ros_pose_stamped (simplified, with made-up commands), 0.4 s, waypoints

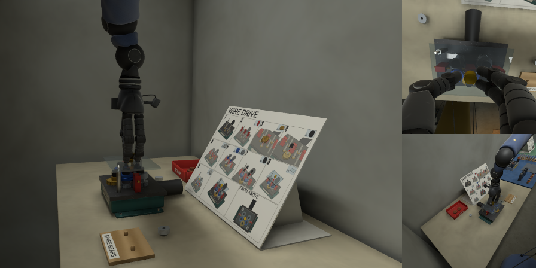R 568 -126 135, -1 -1 -100, -4 -100 1, 27, tips 0 -26 176, 15 24 178, -15 24 178. Camera 341 -1029 323, 44 89 -14, 90 -44 3
pose: {position: {x: 0.5684, y: -0.1261, z: 0.1349}, orientation: {x: 1.000, y: -0.018, z: -0.002, w: 0.003}}
gripper: {position: 0.0274}
thumb: {thumb_x: 0.0000, thumb_y: -0.0255, thumb_z: 0.1759}
index: {index_x: 0.0152, index_y: 0.0244, index_z: 0.1777}
middle: {middle_x: -0.0152, middle_y: 0.0244, middle_z: 0.1777}

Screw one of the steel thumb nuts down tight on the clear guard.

pose: {position: {x: 0.5751, y: -0.1180, z: 0.1644}, orientation: {x: 1.000, y: -0.005, z: -0.003, w: 0.002}}
gripper: {position: 0.0310}
thumb: {thumb_x: 0.0000, thumb_y: -0.0278, thumb_z: 0.1759}
index: {index_x: 0.0152, index_y: 0.0251, index_z: 0.1776}
middle: {middle_x: -0.0152, middle_y: 0.0251, middle_z: 0.1776}
